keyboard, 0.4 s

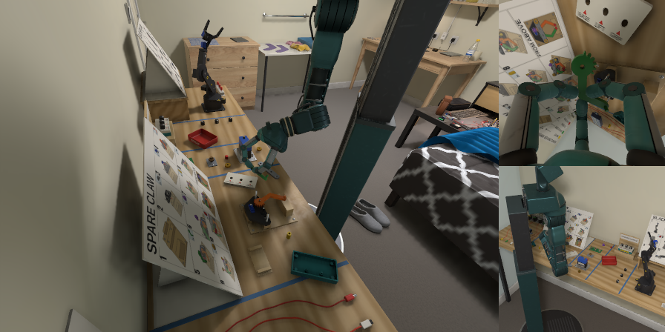R 28 447 513, -51 75 -43, 84 33 -42, 14, tips 0 -15 135, 14 8 136, -13 8 136. Base. Camera 565, 3 64 77, 100 -5 0

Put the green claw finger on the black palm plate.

> d35 f8 s43 i20 q27 l1 x14
